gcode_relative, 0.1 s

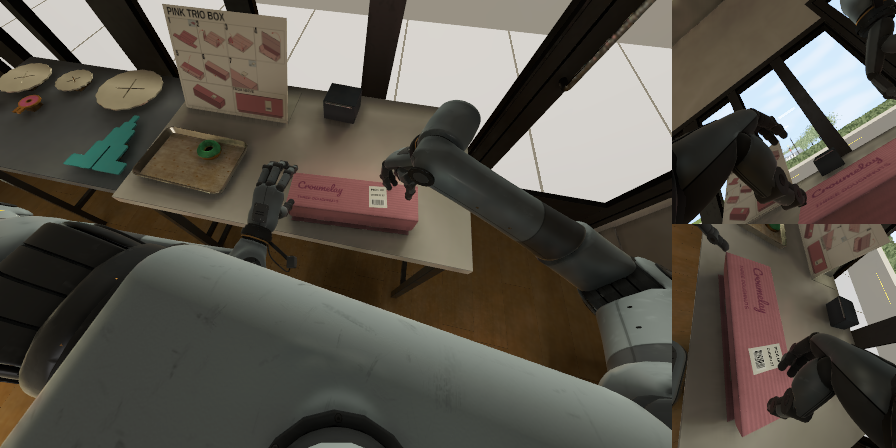R 476 -27 130, -9 -30 -95, 56 78 -30, 43, tips 17 18 124, 26 77 125, 6 77 125, -15 76 121. L 385 237 144, 86 2 -50, -50 -8 -86, 78, tips 16 0 123, 28 -94 125, 6 -94 125, -17 -94 121. Base. Head 19 64. Camera 109 20 612, 41 14 -90, 32 -95 0

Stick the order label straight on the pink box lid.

T1 G91 G1 X7.8 Y-8.2 Z6.2 A0.0 B0.0 C0.0 S58.5
T1 M100 (thumb) 0.0 -5.6 0.0
T1 M100 (index) 0.2 5.7 0.0
T1 M100 (middle) 0.0 5.9 0.0
T1 M100 (ring) -0.1 5.6 0.0
T2 G91 G1 X-1.7 Y9.5 Z1.0 A0.9 B4.1 C-1.1 S77.8
